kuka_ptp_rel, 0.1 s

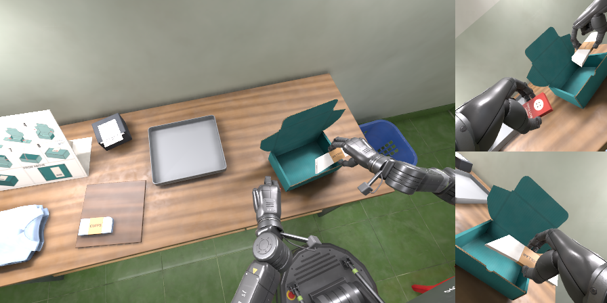R joints 53 23 -51 121 11 -94 53, 506 -55 162, 33 4 -94, 94 10 33, 36, tips 15 22 124, 24 73 126, 6 73 126, -10 43 56, -22 41 51. L joints 110 79 -111 131 45 -34 52, 467 233 194, 37 -17 -92, -83 38 -40, 41, tips 15 -16 124, 23 -72 125, 7 -72 125, -10 -43 56, -22 -42 51. Torso joints 257. Base. Camera 326 409 910, 41 -14 -90, -38 -93 -3

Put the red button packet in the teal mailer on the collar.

R: PTP_REL {A1 0.79, A2 -3.58, A3 -1.12, A4 -5.04, A5 -1.10, A6 -0.38, A7 1.52}
R: GRIP(21.1)
L: PTP_REL {A1 0.04, A2 -0.04, A3 0.02, A4 0.03, A5 0.01, A6 -0.07, A7 0.03}
L: GRIP(25.9)
